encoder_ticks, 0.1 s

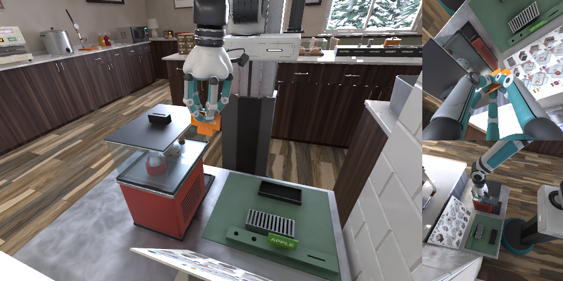R joints -5 28 109 -9 40 11, 575 24 382, 5 -9 -99, 100 1 5, 13, tips 0 -10 145, 10 -2 147, 9 14 147, -8 14 147, -10 -2 147. Torso joints 847. Base. Camera 976 197 576, -79 -32 -53, -35 93 -4
1988,2371,3291,1951,2508,2176,13,0,-10,145,10,-2,147,9,14,147,-8,14,147,-10,-2,147,847,0,0,2048

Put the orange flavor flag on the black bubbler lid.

2049,2320,3307,1942,2537,2118,0,0,-8,144,5,2,144,7,9,144,-6,8,144,-6,2,144,847,0,0,2048
